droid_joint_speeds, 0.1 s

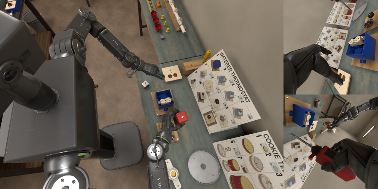R joints 69 54 -111 129 -43 -34 26, 452 -50 294, 95 19 -25, -20 98 -1, 36, tips 16 10 105, 18 59 106, 3 57 106, -10 57 102, -23 76 91. L joints 7 75 -52 124 -22 -26 62, 422 257 180, 46 6 -89, -71 63 -32, 81, tips 13 10 103, 20 -86 105, 5 -90 105, -8 -34 55, -18 -33 50. Torso joints 939. Base. Camera 286 -184 953, 3 40 -92, 98 -20 -6

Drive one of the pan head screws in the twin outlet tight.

[-0.01, -0.15, -0.02, 0.00, 0.10, -0.14, -0.10, 0.74, 0.000, 0.000, 0.000, 0.000, 0.000, 0.000, 0.000, 0.000, 0.000, 0.000, 0.000, 0.000, 0.000, 0.000, 0.000, 0.00, 0.00, 0.00, 0.00, 0.00, 0.00, 0.00, 0.00, 0.000, 0.000, 0.000, 0.000, 0.000, 0.000, 0.000, 0.000, 0.000, 0.000, 0.000, 0.000, 0.000, 0.000, 0.000, 0.000, 0.000, 0.000, 0.00]
